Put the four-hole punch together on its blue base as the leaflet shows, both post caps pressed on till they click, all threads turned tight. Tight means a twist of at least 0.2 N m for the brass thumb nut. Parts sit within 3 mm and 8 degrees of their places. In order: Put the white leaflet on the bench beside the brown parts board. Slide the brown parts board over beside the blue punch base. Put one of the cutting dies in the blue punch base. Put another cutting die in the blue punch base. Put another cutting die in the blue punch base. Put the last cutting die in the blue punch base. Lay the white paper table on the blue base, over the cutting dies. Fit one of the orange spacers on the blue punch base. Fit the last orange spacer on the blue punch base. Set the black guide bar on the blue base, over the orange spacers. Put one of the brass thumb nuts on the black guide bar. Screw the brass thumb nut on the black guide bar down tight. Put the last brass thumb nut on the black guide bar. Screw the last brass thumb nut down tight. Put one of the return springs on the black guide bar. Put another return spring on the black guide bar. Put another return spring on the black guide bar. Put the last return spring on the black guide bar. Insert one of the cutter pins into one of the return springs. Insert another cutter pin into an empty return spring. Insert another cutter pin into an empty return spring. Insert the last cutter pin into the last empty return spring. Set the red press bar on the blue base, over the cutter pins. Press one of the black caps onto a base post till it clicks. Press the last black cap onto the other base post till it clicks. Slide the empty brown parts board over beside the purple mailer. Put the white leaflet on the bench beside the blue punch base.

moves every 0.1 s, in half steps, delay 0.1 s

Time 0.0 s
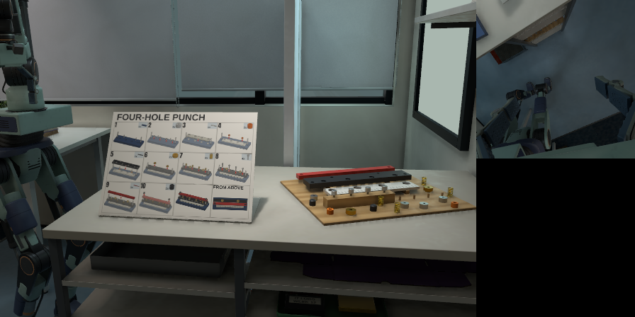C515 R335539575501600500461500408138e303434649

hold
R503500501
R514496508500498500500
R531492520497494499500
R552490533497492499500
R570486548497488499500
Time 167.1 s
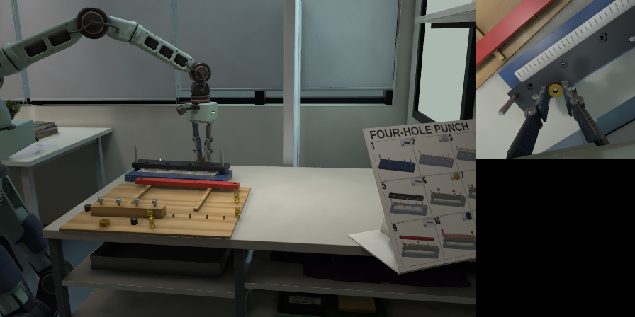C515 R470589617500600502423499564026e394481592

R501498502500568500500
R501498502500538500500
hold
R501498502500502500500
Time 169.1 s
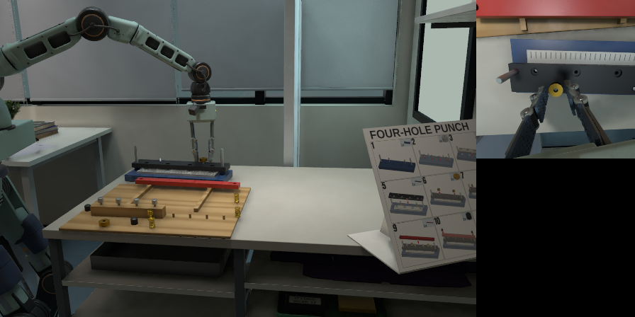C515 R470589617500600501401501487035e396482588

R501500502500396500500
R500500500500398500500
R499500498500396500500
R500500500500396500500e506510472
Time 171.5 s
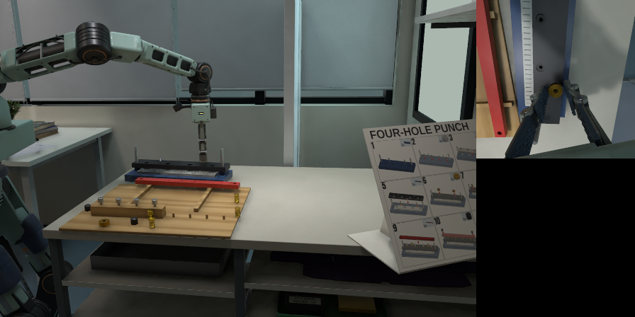C515 R470588616501600501484499599035e402496564

R500500500500434500500
R500500500500464500500
R502500499500488500465
hold
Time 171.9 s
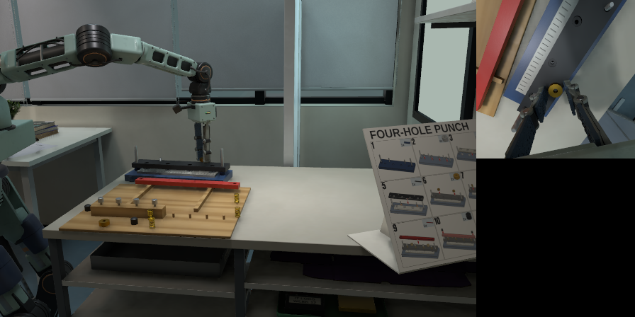C515 R470588616501600501447499585035e402498564

hold
R500500500
hold
hold
R500500500500528500500
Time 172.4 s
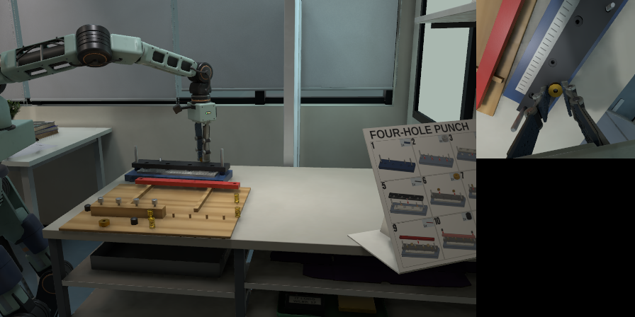C515 R470589616500600501446499584025e402498564

R500500500500558500500e498496501
R500500500500580500500
R500500500500596500500
R500500500500604500500
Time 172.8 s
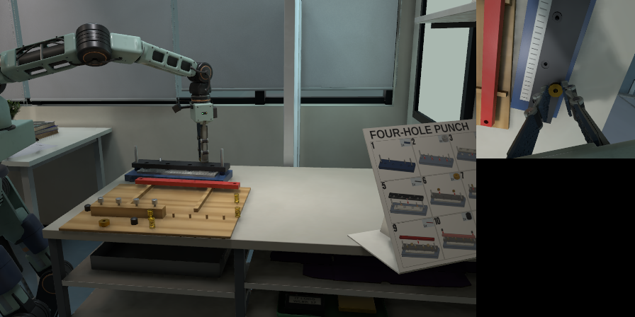C515 R470589616501600501481499598025e402497564

R500500500500606500500e497488510
R500500500500606500500
R500500500500606500500
R501500502500606500500
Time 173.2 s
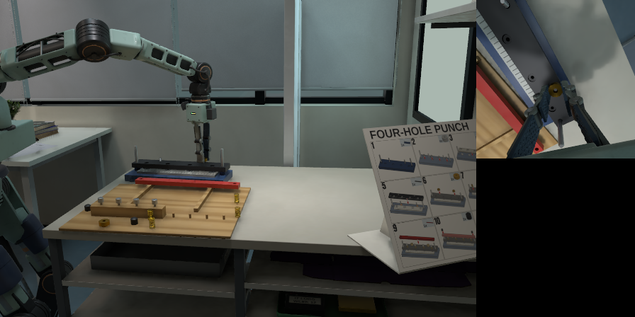C515 R470589616501600501556499583025e402494566

R501500502500606500500
R501498502500606500500e498490511
R501498502501604502500
R501498502502606499500
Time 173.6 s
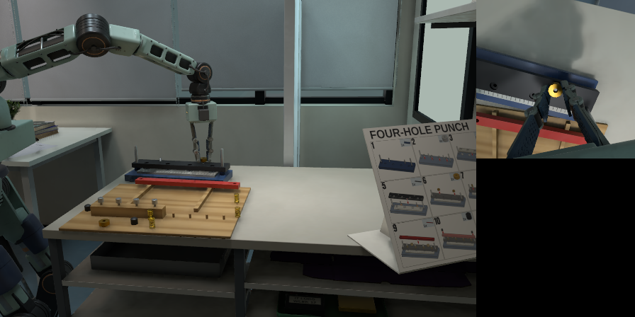C515 R470589616501600501598499518025e401491570

R501498502500604500500
R501498502500606500500
R501498502500606500500
R503498501502606499500
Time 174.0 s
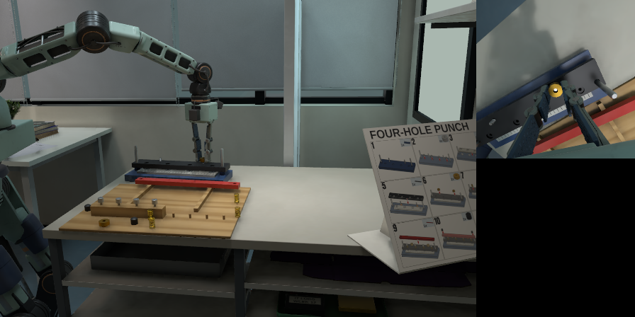C515 R470589616500600501582500443025e400488574

R503498501500606500500e495492515
R503498501500604500500
R503498501502604499500
R503498501500604500500
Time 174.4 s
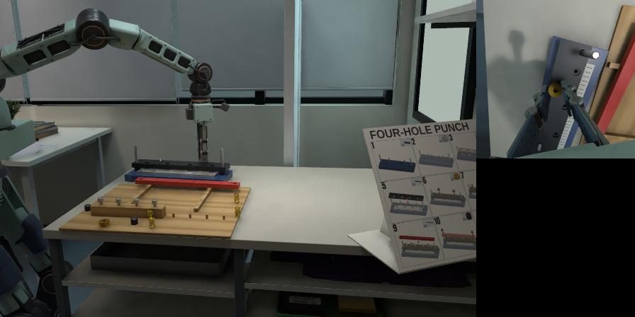C515 R470589616500600501516501401025e399486577

R503498501500606500500
R503498501499606498500
R503498501499606498500e494490517
R503498501499606498500
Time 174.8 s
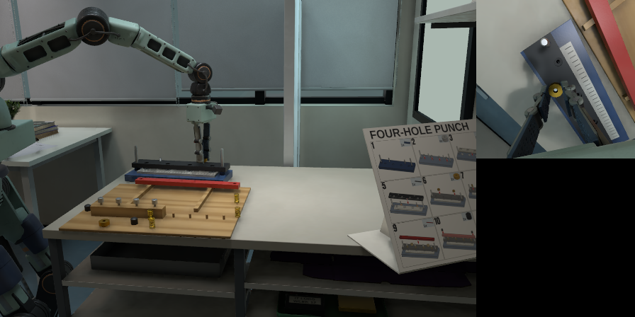C515 R470589617500600501441501419025e397484583

R502498499500606500500
R502498499500606500500
R502498499499606498500
R500498500500606500500
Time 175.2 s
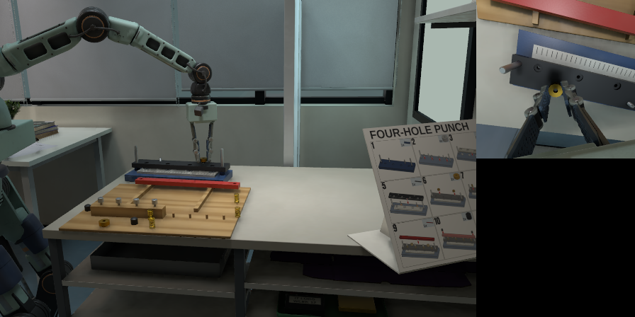C515 R470589617500600502403500476025e396482587

R500498500500606500500
R500498500500604500500
R500498500500602500500e495498519
R500498500498588501500
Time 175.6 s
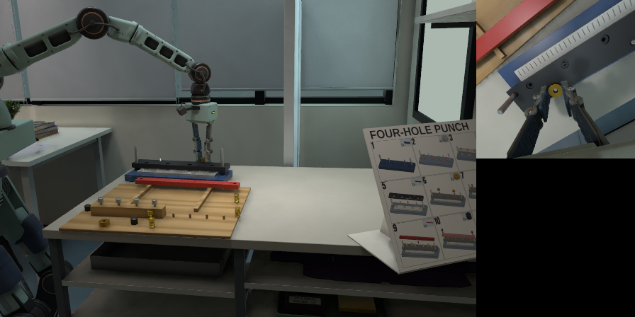C515 R470589617500600502420499560025e394481592

R500498500500568500500
R501498502500540500500
hold
hold
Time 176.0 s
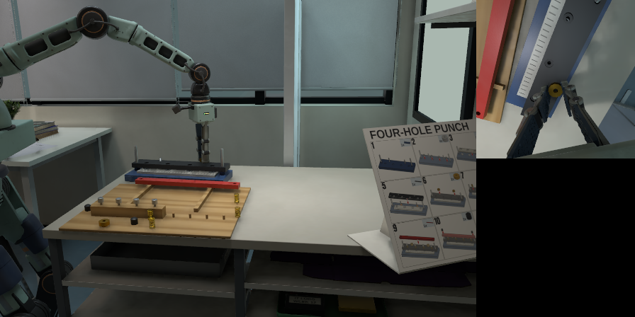C515 R470589617500600502460499592025e394481595

hold
R500498500500498500511
hold
hold
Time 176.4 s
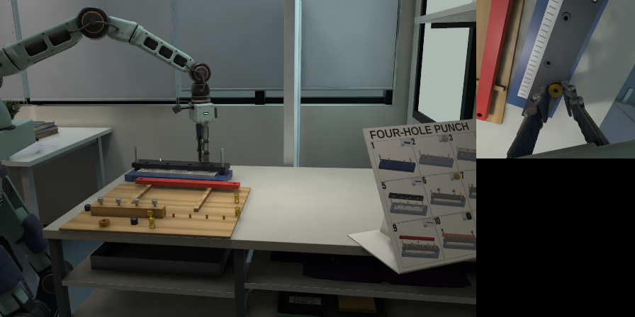C515 R470589617500600502461499592028e394481596

hold
R500502500500486500500
R500502500500460500500
R499500498500434500500
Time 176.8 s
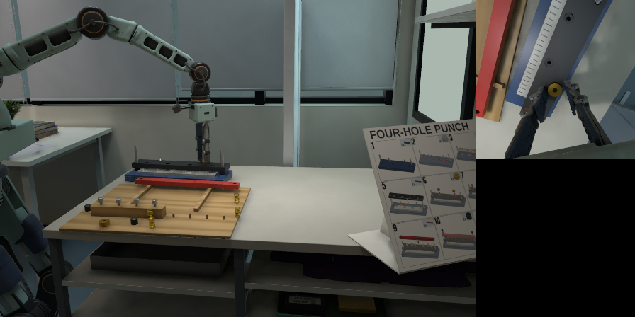C515 R470589617500600502453499588036e394481595

R500500500500412500500
R500500500500398500500
R500500500500394500500
R500500500500394500500
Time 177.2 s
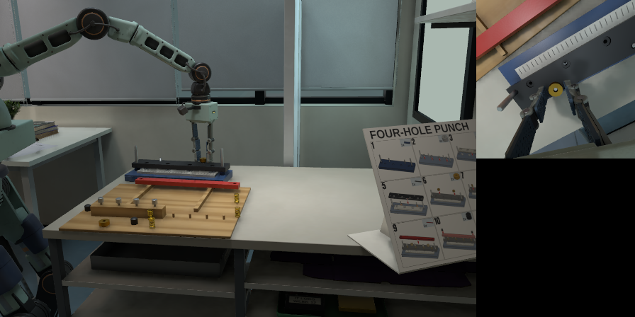C515 R470589617500600502408500539036e395482592

R500500500500396500500
R499502498500394500500
R500500500500396500500
R500500500500396500500
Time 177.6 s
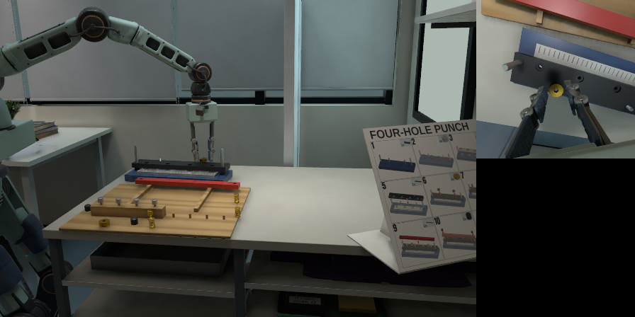C515 R470589617500600501408501462036e396482587

R500500500500394500500
R499500498500394500500e506508472
R500500500500396500500
R500500500500396500500
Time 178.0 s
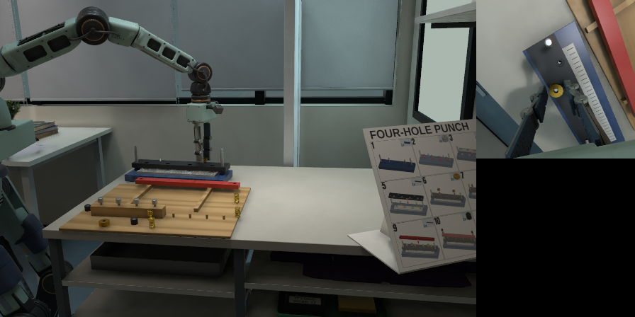C515 R470589617500600501462501407036e397484582

R500500500500394500500
R500500500500396500500
R500500500500394500500
R500502500500394500500e507514474
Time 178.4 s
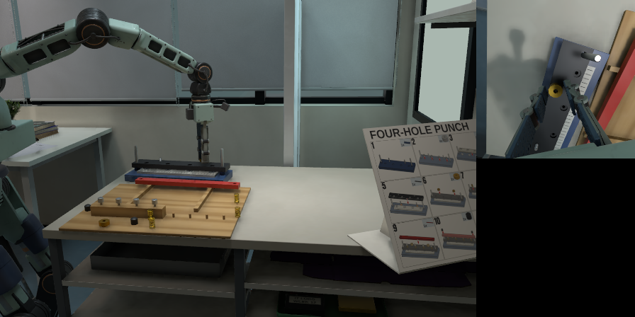C515 R470589617500600501540501408036e399486578

R500502500500394500500
R500500500500394500500
R500500500500396500500
R499500498500396500500
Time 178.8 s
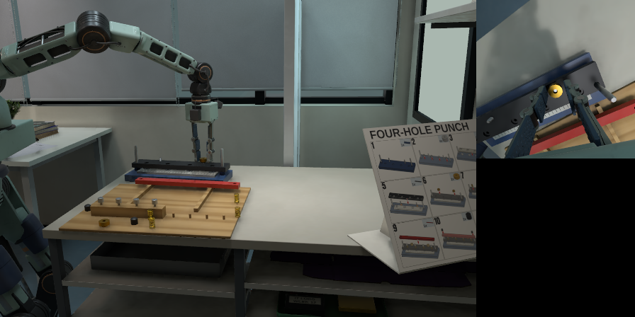C515 R470589617500600501594500465036e400488573

R500500500500396500500
R501500502499396498500e504514481
R500502500500396500500
R499500498500394500500
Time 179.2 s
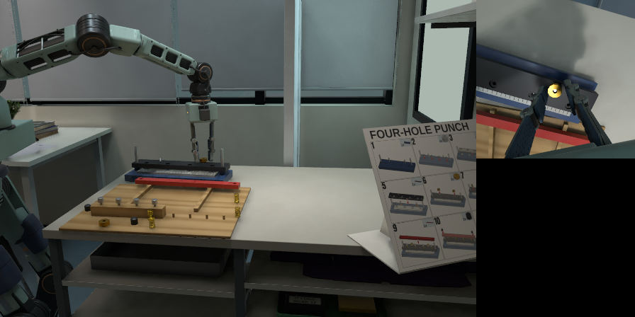C515 R470589616501600501591499541036e401491570

R500500500500394500500
R498500501500396500500
R500500500500394500500e504520481
R500500500500394500500
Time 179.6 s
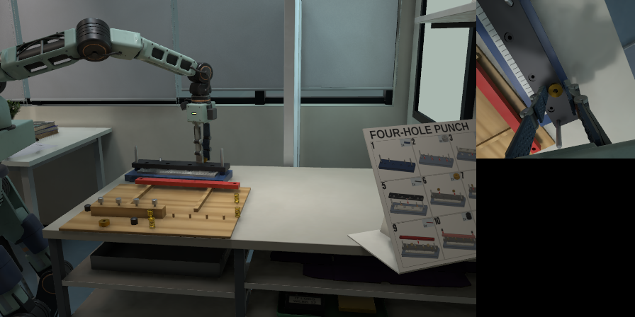C515 R470589616500600501535499594036e402494567

R500502500500394500500
R501500502500404500500
R500500500500422500500
R501500497500448500500
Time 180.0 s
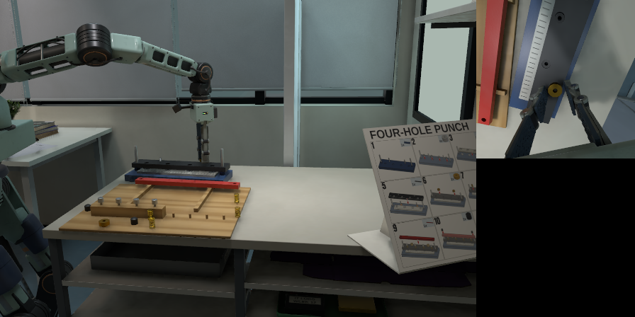C515 R470589616500600501462499592036e402497565

R500500500500476500500
R500500500500494500465
hold
R500500500
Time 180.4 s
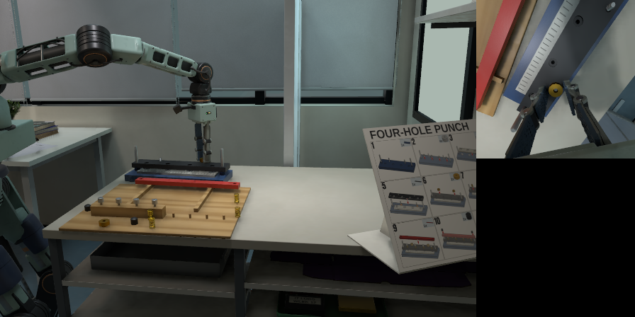C515 R470589616500600501446499584030e403498564

hold
hold
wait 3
R500500500500526500500
R500500500500556500500
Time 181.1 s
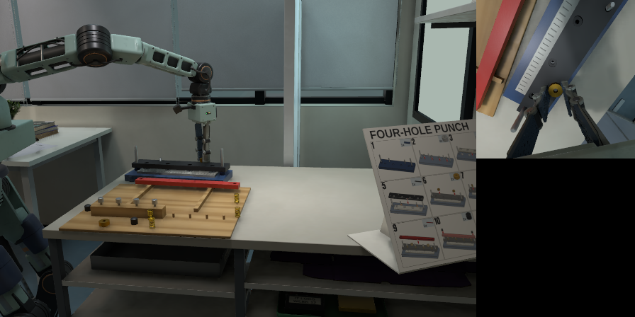C515 R470589616500600501447499585025e403498564

R500500500500580500500e496492501
R500500500500598500500
R500500500500604500500
R500500500500606500500
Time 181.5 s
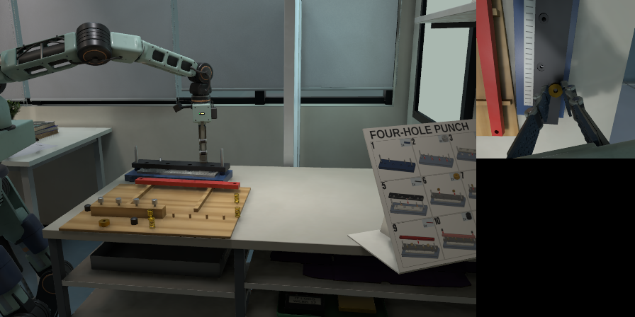C515 R470589616500600501500499600025e402496565

R500500500500606500500
R500500500500606500500e497488510
R501500502500606500500
R503500501500604500500
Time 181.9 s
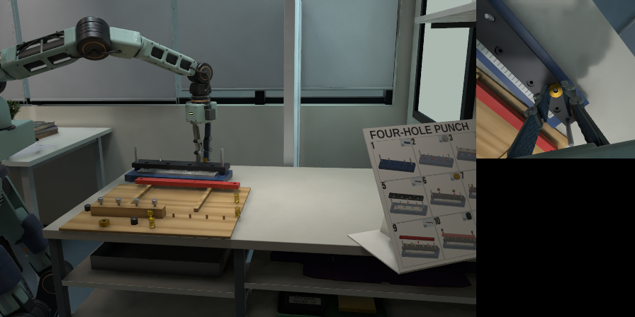C515 R470589616500600501572499570025e401493568

R503500501500606500500
R503500501500606500500
R503500501500606500500e496490512
R503500501500606500500
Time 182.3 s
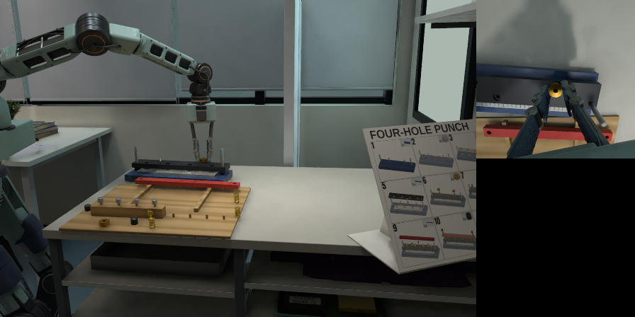C515 R470589616500600501600500498025e400490571

R503500501500606500500
R503500501500604500500
R503500501500606500500
R503500501500606500500
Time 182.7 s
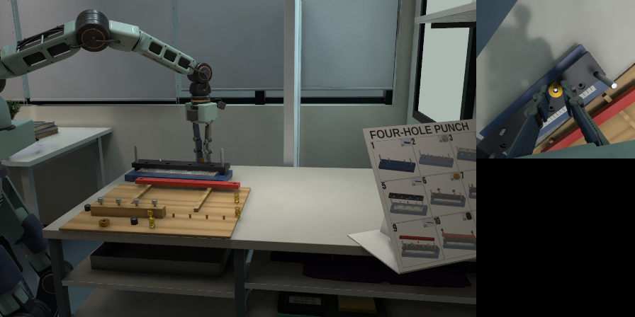C515 R470589616500600501569501428025e399487575

R503500501500606500500e496492517
R503500501500606500500
R503500501500606500500
R503500501500604500500
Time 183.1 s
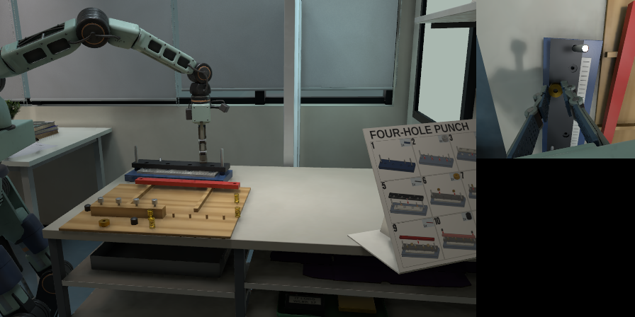C515 R470589617500600501496501400025e398485579

R503500501500606500500
R503500501500606500500
R503500501500606500500
R503500501499604498500e494494517
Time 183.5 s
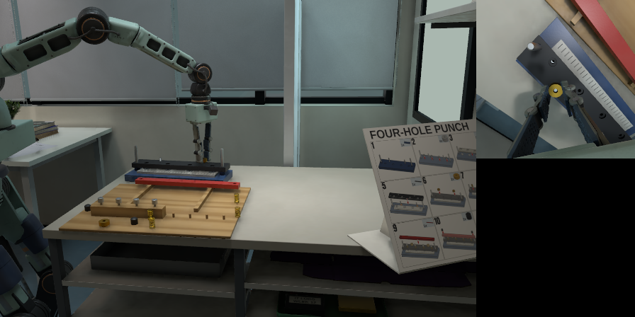C515 R470589617500600502426501433025e397483584

R503500501499604498500
R503500501500606500500
R503500501500606500500
R503500501500606500500
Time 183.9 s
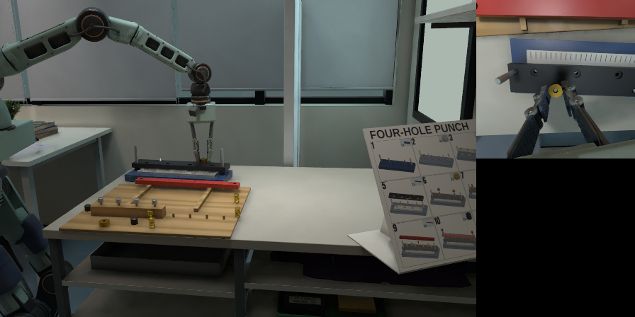C515 R470589617500600501400500505025e396482589

R503500501500606500500
R503500501500604500500
R503500501500588500500
R501500502500568500500
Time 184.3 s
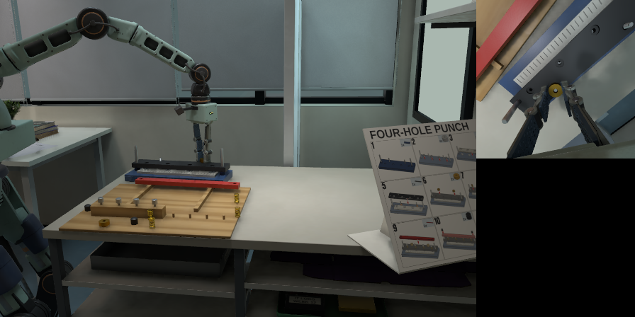C515 R470590617500600502433499574025e394482594

R503498501500538500500
hold
hold
R503498501499500498511
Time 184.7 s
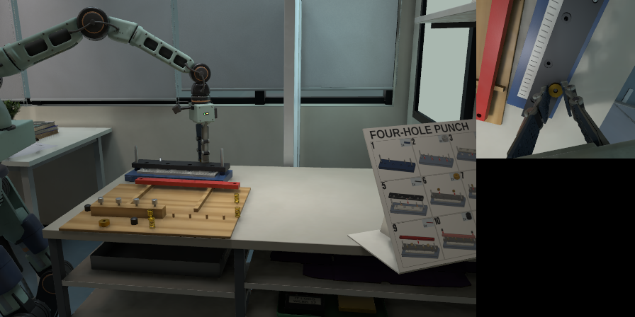C515 R470590617500600502461499592025e393482597

hold
hold
R498502501
R498502501501494502500
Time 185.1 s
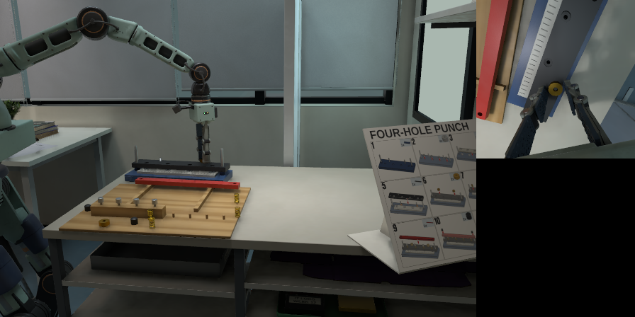C515 R470589617501600501461499592036e393482597

R498502501500472500500
R499500498500446500500
R500500500500422500500
R502500499500404500500
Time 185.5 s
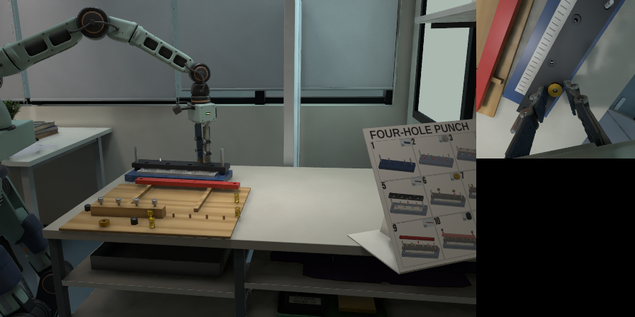C515 R470590617501600501443499582036e394481596

R500500500500396500500
R500500500500392500500
R500500500500394500500
R499502498500396500500
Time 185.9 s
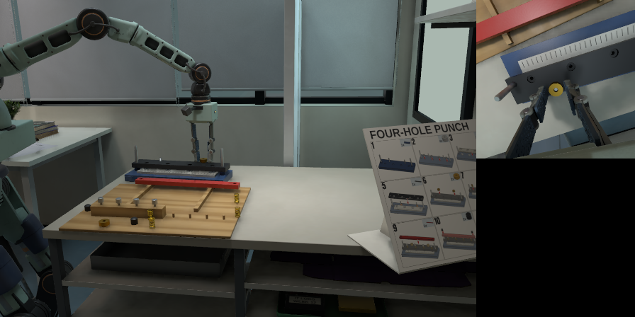C515 R470589617500600502402500519036e395482591

R500500500500394500500
R500500500500394500500e508506471
R500500500500394500500
R499500498500394500500
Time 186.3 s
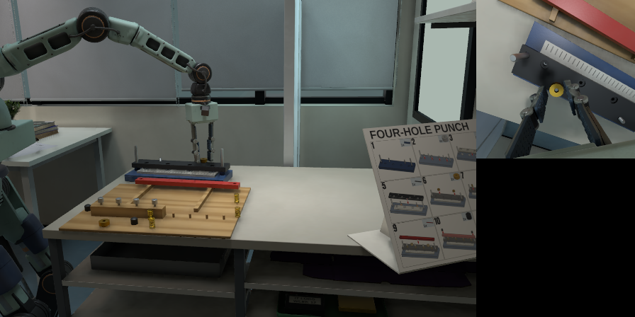C515 R470589617500600501417501444036e396483586

R500500500500394500500
R500500500500394500500
R500500500500392500500
R500500500500394500500e507512474
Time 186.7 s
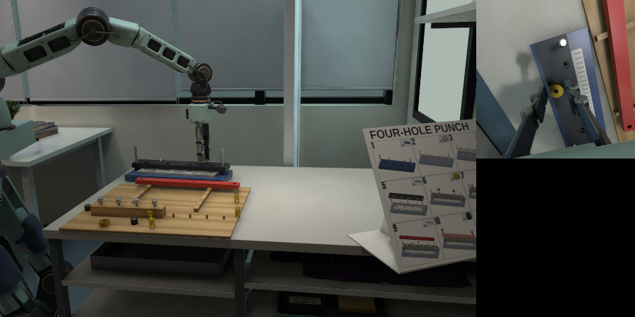C515 R470589617500600501483501402036e398484581

R498500501500394500500
R500500500500394500500
R500502500500394500500
R500502500500394500500
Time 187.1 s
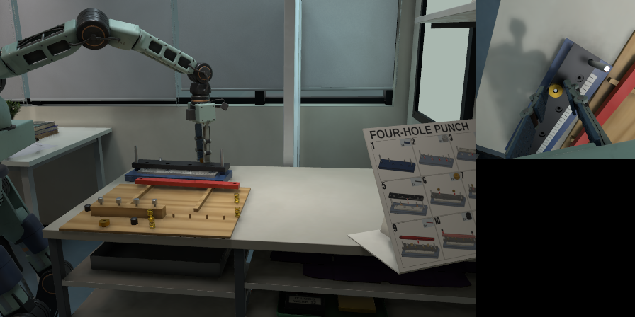C515 R470589617500600501559501419036e399486576

R500500500500396500500
R500500500500394500500
R500500500500394500500e505516479
R500500500499394498500
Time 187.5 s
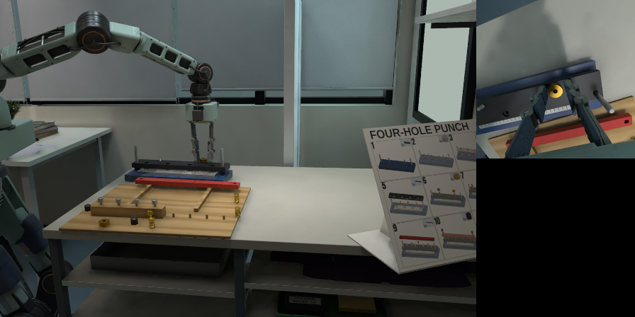C515 R470589617500600501599500486036e400489573

R500500500499394498500
R500500500500394500500
R500500500500394500500
R500500500500394500500e504518483
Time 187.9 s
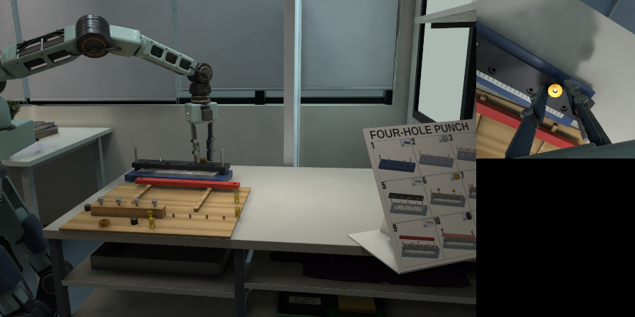C515 R470589616501600501585499553036e401492569

R500502500500394500500
R500502500500398500500
R500500500500412500500
R500500500500432500500
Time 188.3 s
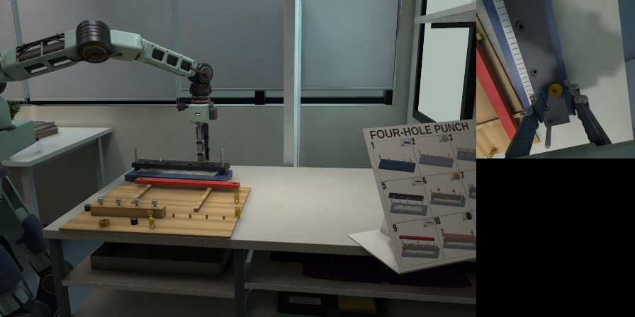C515 R471589616501600501513499599036e402495566

R500500500500464500500
R500500500500488500465
hold
R500500500
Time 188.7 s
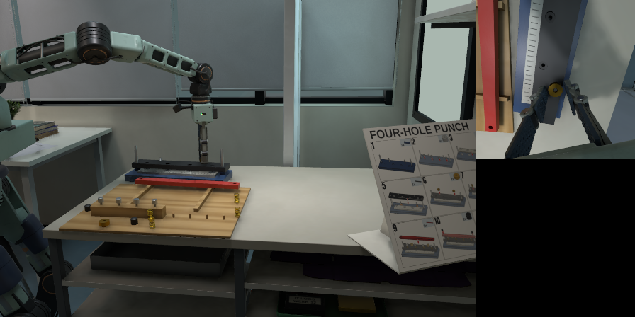C515 R470589616500600501481499598033e402496565

hold
hold
hold
R500500500500526500500
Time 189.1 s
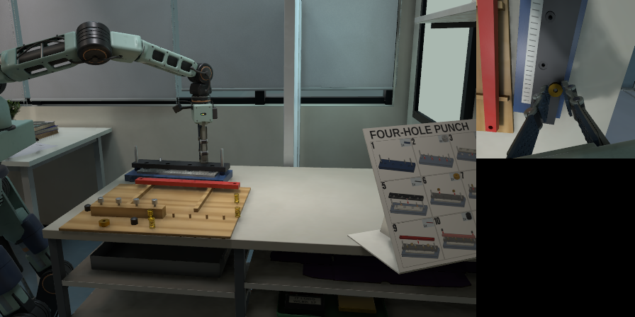C515 R470589616500600501481499598026e402496565

R500500500500556500500e499496503
R500500500500582500500
R500500500500596500500
R500500500500604500500
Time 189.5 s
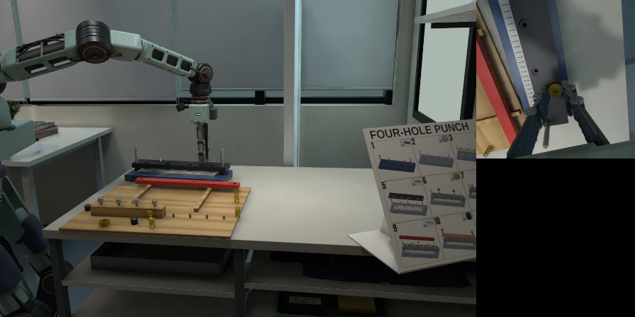C515 R470589616500600501517499598026e402495566

R500500500500606500500e498488511
R501500502500606500500
R501500502500608500500
R501500502500606500500
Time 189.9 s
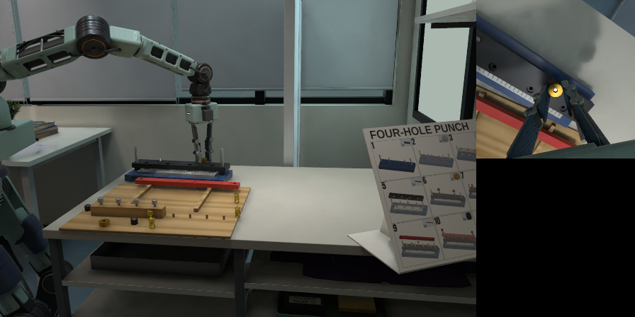C515 R470589616501600501587499548026e401492569

R501500502500606500500
R501500502500606500500e497490514
R503500501500606500500
R503500501500606500500
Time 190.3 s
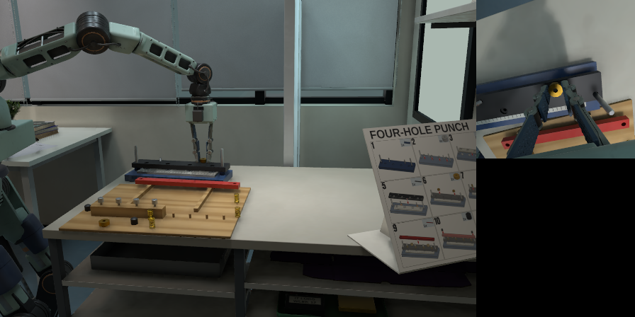C515 R470589616500600501596500471026e400489572

R503500501500606500500
R503500501500606500500
R503500501500608500500
R503500501499606498500e495490515
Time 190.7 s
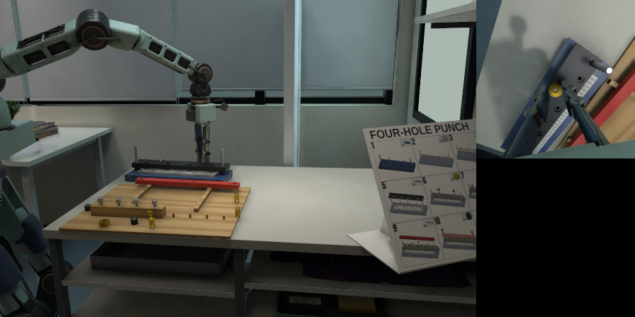C515 R470590616500600501554501416026e399487577

R503500501499606498500
R503500501502606499500
R504498500502606499500
R503498501500606500500
